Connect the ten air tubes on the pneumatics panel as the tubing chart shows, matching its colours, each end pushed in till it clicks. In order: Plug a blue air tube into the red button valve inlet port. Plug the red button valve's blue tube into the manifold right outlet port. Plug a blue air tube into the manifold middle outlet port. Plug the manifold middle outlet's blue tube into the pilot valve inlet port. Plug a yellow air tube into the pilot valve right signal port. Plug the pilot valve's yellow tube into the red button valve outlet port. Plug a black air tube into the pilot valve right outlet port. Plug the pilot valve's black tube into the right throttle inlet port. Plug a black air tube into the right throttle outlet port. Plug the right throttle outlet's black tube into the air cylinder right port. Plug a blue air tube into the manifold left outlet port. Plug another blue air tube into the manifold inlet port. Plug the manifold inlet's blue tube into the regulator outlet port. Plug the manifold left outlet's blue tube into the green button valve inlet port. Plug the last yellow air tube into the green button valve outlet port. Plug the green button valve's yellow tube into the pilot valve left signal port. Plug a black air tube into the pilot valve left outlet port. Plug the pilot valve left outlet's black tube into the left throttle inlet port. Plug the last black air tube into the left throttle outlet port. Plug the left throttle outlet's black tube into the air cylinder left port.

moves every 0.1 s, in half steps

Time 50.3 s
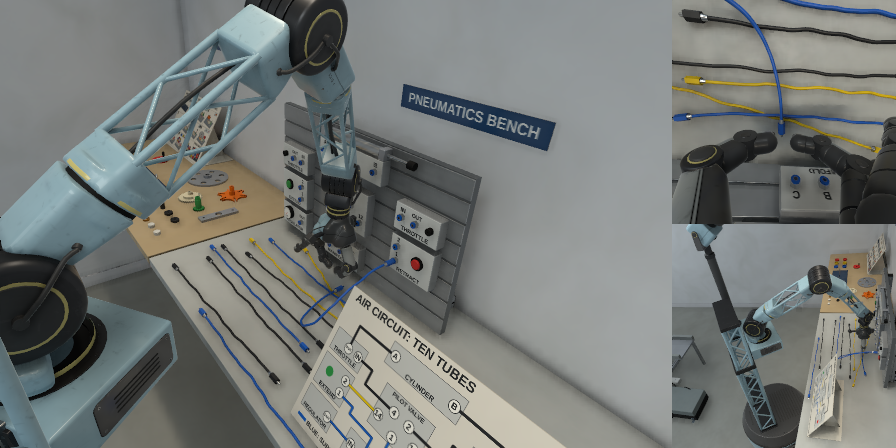C529 R510667489498600503434497575015t500480658i530624657m500518660r470625657e489510417

R499540499500496500500
R499560499500494500500
R499568499500494500500
R498564496500496500500
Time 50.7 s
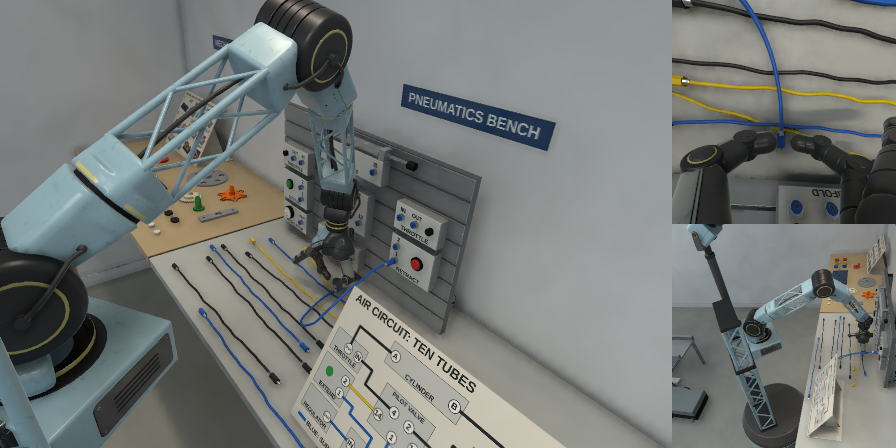C529 R509677489497600502432497573015t500480658i530624657m500518660r470625657e492518421

R500554497
R499534499501498499500
R499518499
R500506500
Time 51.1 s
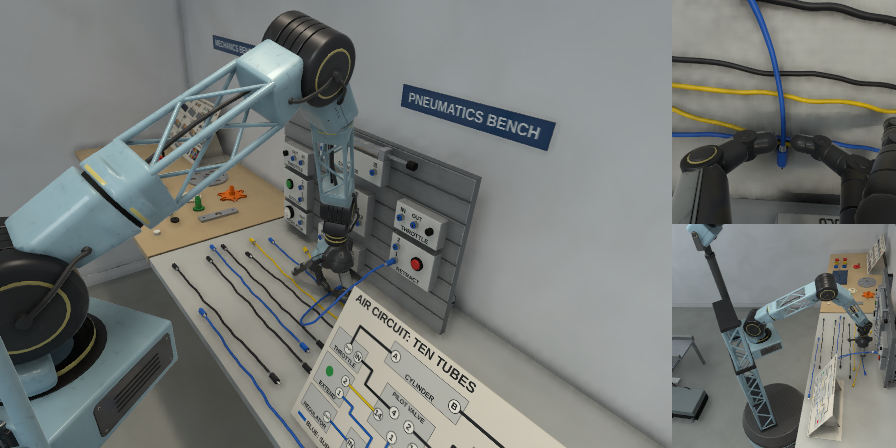C529 R509687489498600502430497572015t500480658i530624657m500518660r470625657e493523424

hold
hold
hold
hold
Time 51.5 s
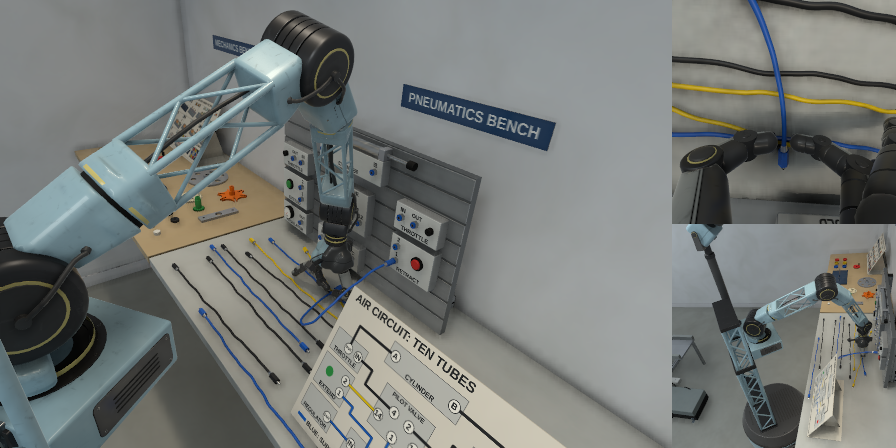C529 R509687489498600502430497572015t500480658i530624657m500518660r470625657e493523424

hold
Rt500502500m500498500
Rt500505500m500495500
hold
